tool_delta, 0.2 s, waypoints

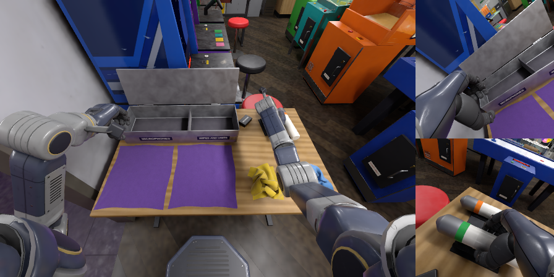R 332 613 590, -5 94 34, 99 0 14, 37, tips 15 21 124, 21 73 125, 4 72 126, -13 72 121, -27 88 110. L -264 376 328, 0 97 26, 1 26 -97, 35, tips 15 -22 124, 21 -72 125, 3 -72 125, -12 -72 122, -28 -74 109. Base. Head 0 52. Camera 659, 0 79 61, 100 0 0

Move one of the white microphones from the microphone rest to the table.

R502499464501500498485t501516496i500488498m501493498r500500501l500501500 L500500500500500500501t500500500i500500500m500500500r500500500l500500500 B500500500
